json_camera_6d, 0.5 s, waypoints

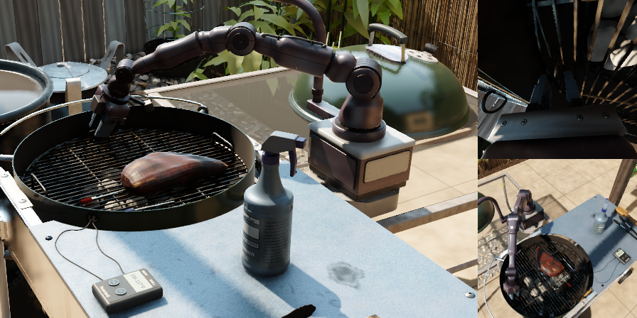R -357 -80 1984, -44 74 51, 48 67 -56, 26. Camera 1641, 2 -90 -44
{"arm": {"position": [-0.357, -0.080, 1.984], "rotation": [0.756, 0.004, 0.654, 0.483, 0.672, -0.562], "gripper": 0.026}}

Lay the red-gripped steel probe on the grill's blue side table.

{"arm": {"position": [-0.349, -0.094, 1.971], "rotation": [0.732, -0.024, 0.681, 0.516, 0.672, -0.531], "gripper": 0.026}}
